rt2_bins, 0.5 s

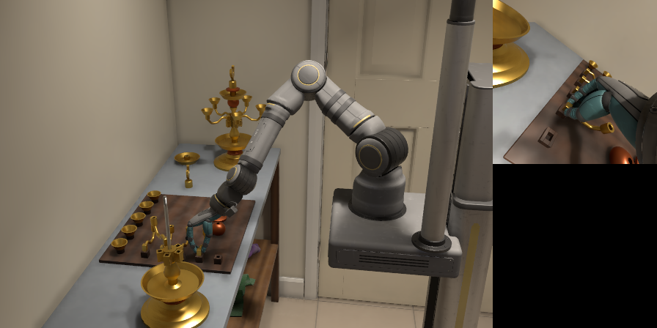R 511 131 46, 0 23 -97, 100 0 0, 6, tips 12 31 105, 18 49 106, 4 48 105. Base. Camera 146 1336 857, 17 -89 -42, -98 -18 -2

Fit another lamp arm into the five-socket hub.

0 128 129 144 128 128 126 255 128 128 128 128 128 128 128 127 128 128 128 128
